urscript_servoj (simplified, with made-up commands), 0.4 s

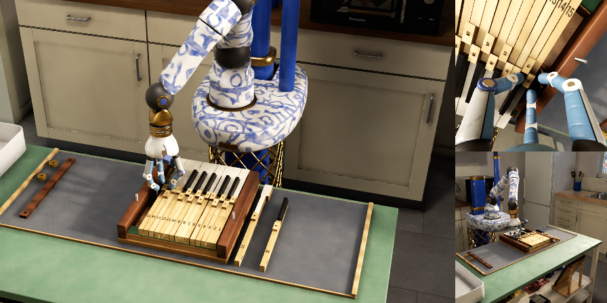R joints -26 37 -46 117 50 40 38, 488 -73 87, 12 4 -99, -1 -100 -4, 29, tips 0 -23 146, 18 12 146, -19 12 146. Torso joints 520. Base. Camera 1909 507 1197, -80 -23 -55, -27 96 1
servoj([-0.4546, 0.6427, -0.8115, 2.0455, 0.8719, 0.6935, 0.6559])
rq_move(203)
set_thumb([0.000, -0.023, 0.146])
set_index([0.018, 0.012, 0.146])
set_middle([-0.019, 0.012, 0.146])
set_torso([0.520])
set_base([0.000, 0.000, 0.0000])

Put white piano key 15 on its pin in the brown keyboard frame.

servoj([-0.5767, 0.6031, -0.8723, 2.0312, 0.7926, 0.7418, 0.7971])
rq_move(255)
set_thumb([0.000, -0.009, 0.141])
set_index([0.002, 0.001, 0.138])
set_middle([-0.002, 0.002, 0.138])
set_base([0.000, 0.000, 0.0005])
